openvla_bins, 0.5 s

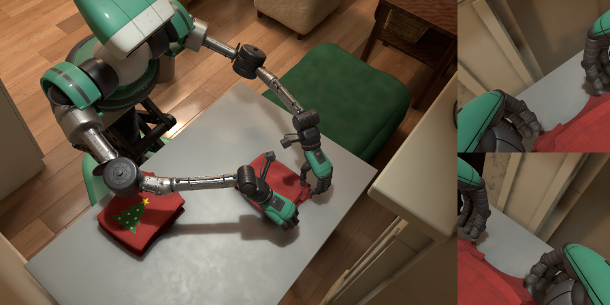R 166 187 1260, 10 43 90, 86 42 -30, 26, tips 15 26 124, 21 67 125, 4 67 125, -12 68 122, -27 69 110. L 254 109 1318, -17 69 70, -65 -61 45, 27, tips 15 -26 124, 21 -68 125, 4 -67 125, -13 -68 122, -28 -70 109. Base. Camera 1952, 5 -56 -83

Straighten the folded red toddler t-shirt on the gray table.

135 133 125 121 136 126 70 128 128 128 128 128 128 128 128 128 128 128 128 128 128 128 135 133 125 121 133 122 71 128 128 128 128 128 128 128 128 128 128 128 128 128 128 128 128 128 128
